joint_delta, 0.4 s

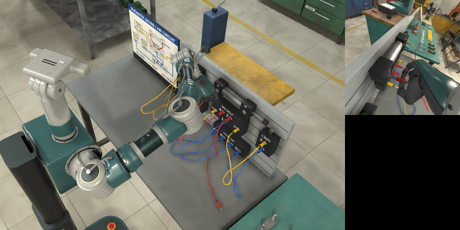R joints 106 6 -105 65 77 -104 151, 664 -26 290, 32 6 -94, -1 -100 -7, 0, tips 18 36 106, 20 56 109, 6 45 63, -10 43 56, -22 42 50. Torso joints 692. Base. Camera -71 -716 1277, 41 53 -74, 79 -61 0

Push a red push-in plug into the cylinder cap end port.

R494478501439498502469500t502510494i500490494m500500500r500500500l500499500 B500500500
